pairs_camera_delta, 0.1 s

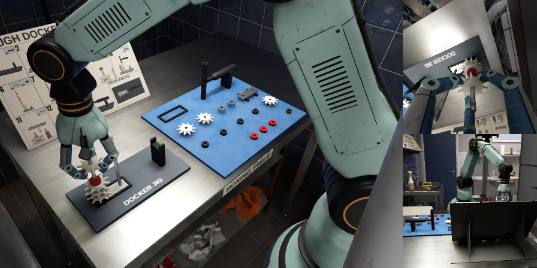R -228 66 637, -4 76 65, -99 -13 9, 31, tips 0 -19 146, 23 12 147, -23 12 147. Base. Camera 598, 4 -76 -65

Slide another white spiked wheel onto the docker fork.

position x=-1 y=+22 z=+19 rotation rx=+0.0 ry=-0.1 rz=+0.1 grip=-15 thumb thumb_x=+0 thumb_y=+3 thumb_z=-1 index index_x=-7 index_y=-3 index_z=-3 middle middle_x=+8 middle_y=-2 middle_z=-2 | base forward=+0 left=+0 turn_left=+0.0
